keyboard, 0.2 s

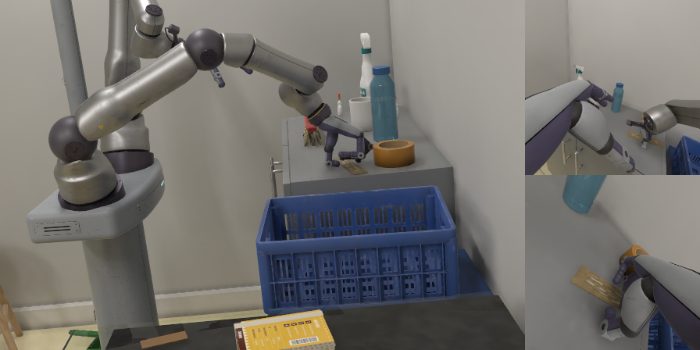R 167 539 1905, 0 100 -9, 99 1 13, 20, tips 17 22 116, 26 81 114, 6 36 99, -11 30 88. L -97 272 1984, 64 67 -38, -67 24 -70, 106, tips 17 12 136, 28 -115 137, 5 -116 138, -18 -116 134. Camera 713, -3 27 96, 99 11 0

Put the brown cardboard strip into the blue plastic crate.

R> f6 s1 x6 thumb 0 4 -2 index -1 -5 0
